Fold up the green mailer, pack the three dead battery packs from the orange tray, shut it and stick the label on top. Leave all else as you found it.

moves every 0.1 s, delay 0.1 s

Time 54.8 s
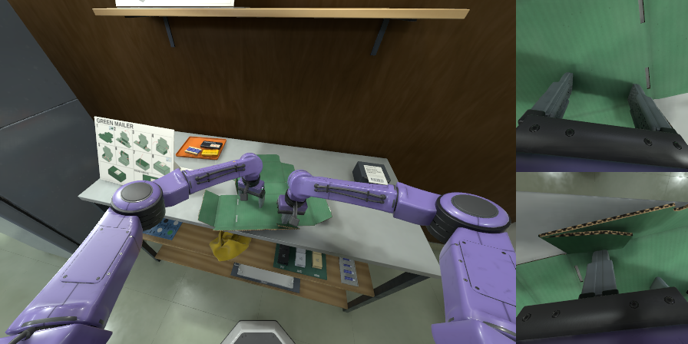C544 R524653340486599500401486499000e600578296 L492655364500600500410500543080e432582309 E500544

hold
R500498511500497499500
R500494522501493499510e489502507
R501489531502488498506e487501508
R501487530502484498505
R500484519502481497500
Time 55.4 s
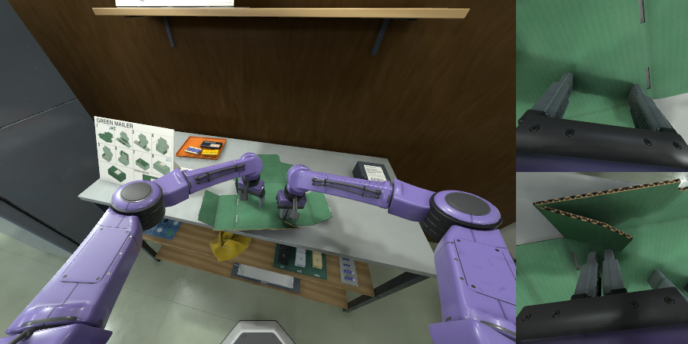C544 R524651346487599500401487491008e597578297 L492655364500600500410500543080e432581309 E500544

R498482507501480496511
R497481499502479495500
R497481497502478495510e496494502
R497481496501478496500
R498481496501478496510
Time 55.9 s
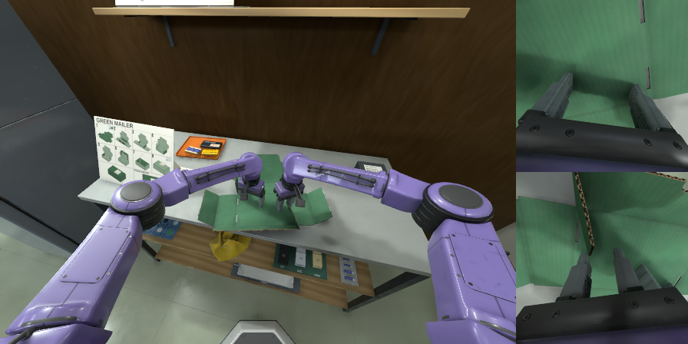C544 R524643350493600500409494460034e593574300 L492655364500600500410500543080e432581309 E500544

R498482495501478496500
R498484494501477496509
R498489491501477497500e500498500
R500494489500477498509
R501499486500478499500
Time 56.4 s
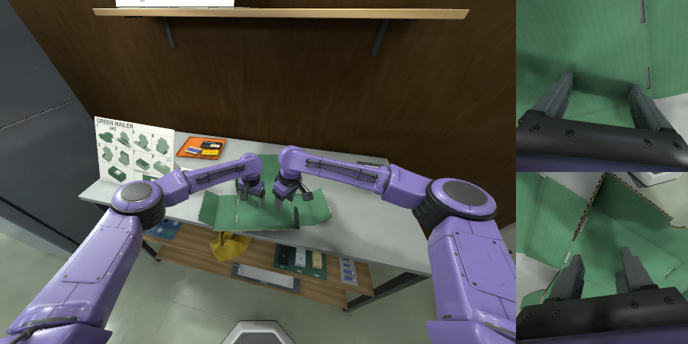C544 R523635347499600500428499431053e593572300 L492655364500600500410500543080e432582309 E500544

R501500485500478500508
R501501485500478500500
R500501485500477500509e506506497
R500501485499477500500e506507497
R500501484499478500508e507506496
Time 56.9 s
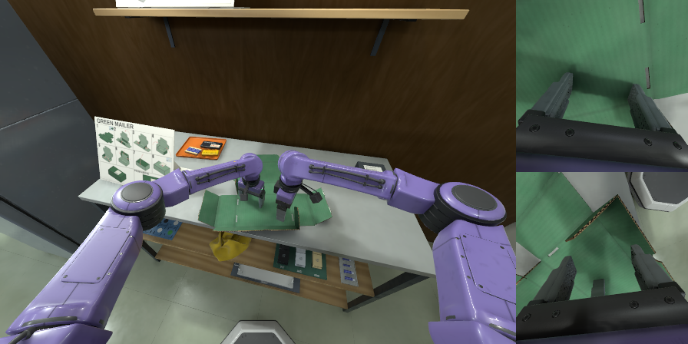C544 R523635340500600501457500410079e596573298 L492656364500600500410500543080e432582309 E500544

R501501484500478500500e507506496
R501503485500478500507
R501512486500479500500
R500524489500482499500
R500534500499489499500e499522500
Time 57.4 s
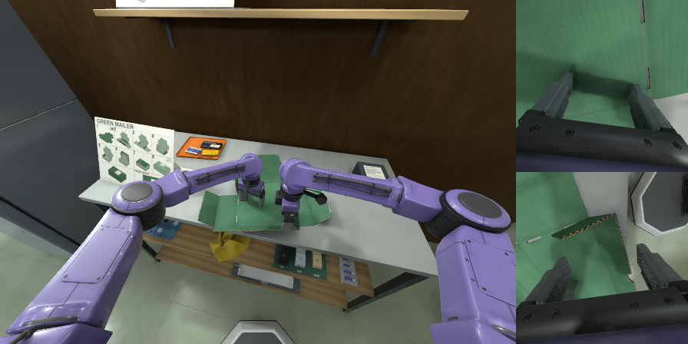C544 R524637332499600500491500400094e599577296 L492656364500600500410500543080e432582309 E500544

R500539512499495500500
R500535524
R499527531
R499520531
R500518529 L499504499
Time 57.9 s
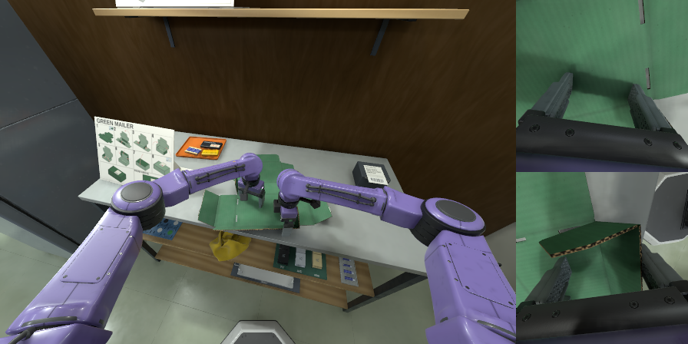C544 R523650337499600499501499400094e596585298 L492655365500600500410500543079e432582309 E500544

R500495494500500500500e504498498 L500501503500500500500
Re509494496
hold
hold
hold
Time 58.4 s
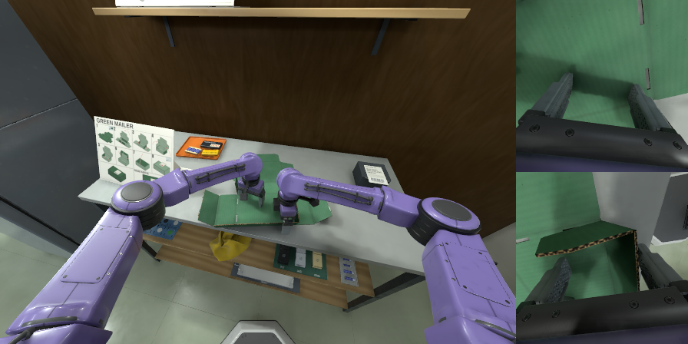C544 R523651338500600499501499400094e596585298 L492655364500600500410500543080e432582309 E500544

hold
L500503500
L500505500
L500507500
R500501502 L500508500
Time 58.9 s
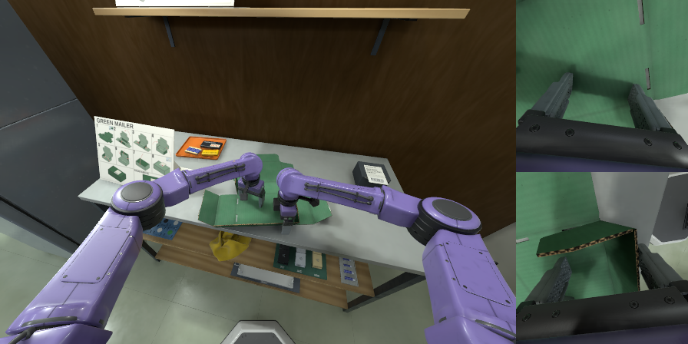C544 R523651338500600499501499400094e596585298 L492655365500600500410500543080e432582309 E500544

R500502505 L500509500
R500503509
R500504511
R500505512
R500505512500499500500
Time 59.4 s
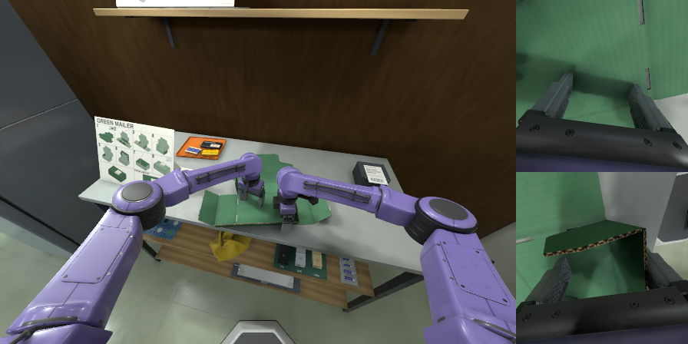C544 R523651341500600499501499400094e595585299 L492655365500600500410500543080e433582309 E500544

R501506512
R501507511
R500508510
R500508508
R500509507
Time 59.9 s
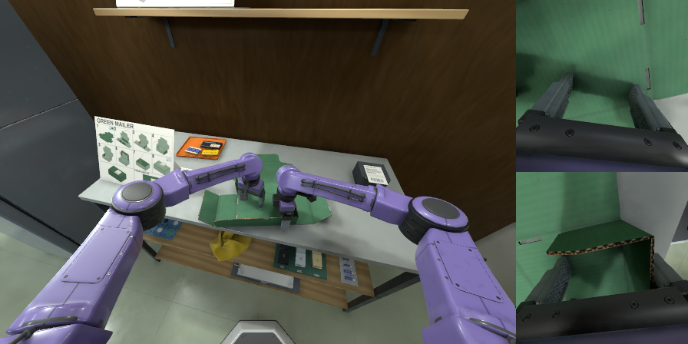C544 R523654345500600499502499400094e593586300 L492655365500600500410500543080e433582309 E500544

R500509505
R500509503e499507499
R500508502
L500507500
L497499501499496500500
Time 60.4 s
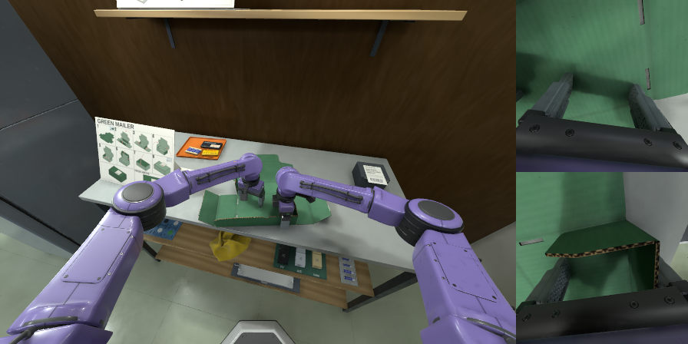C544 R523656347500600501502501400093e592588300 L492656365500600501410500543080e433582310 E500544

L492489502499492500500
L483478502499487500500
L475470499500483500479e472481497
L467468495500480500500
L463467491499479500460
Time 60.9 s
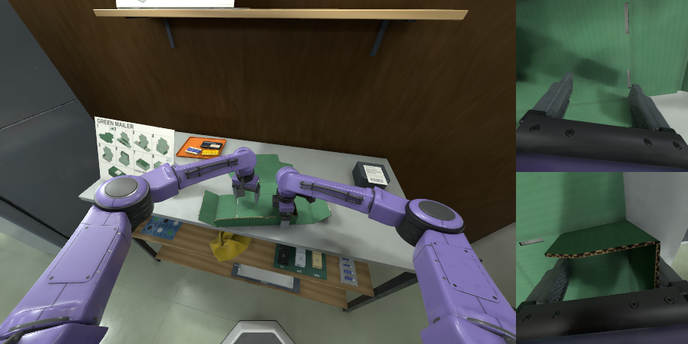C544 R523656347500600502502502400093e592588300 L486648364500600501404500527063e427577309 E500544

L461467486499479500471
L463469479499480500468
L469477465499486500500e456480480
L477487452499492500495e458486478
L484495443e461491477
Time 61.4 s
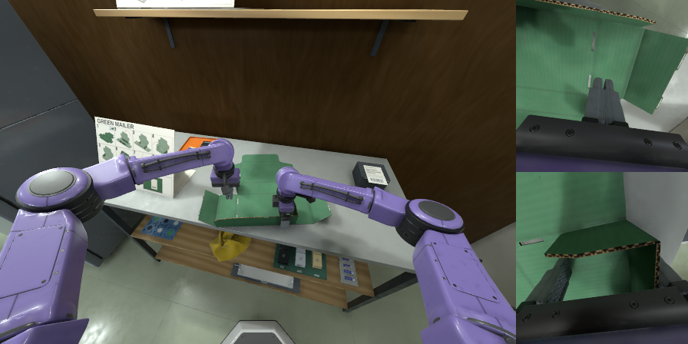C544 R523656347500600502502502400093e592588300 L470634354501600501400501499000e408566303 E500544

L488499441e466492477
L489504443e470495478
L490511448e475500481
L493523465e486507490
L497535482e495515499
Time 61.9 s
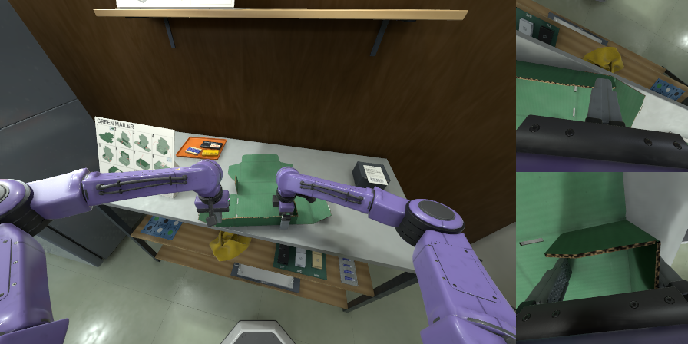C544 R523656347500600502502502400093e592588300 L464637327501600502400501498000e390564291 E500544

L499542495e502519505
L500541501e505520507
L500534507
L499524514
L498515519
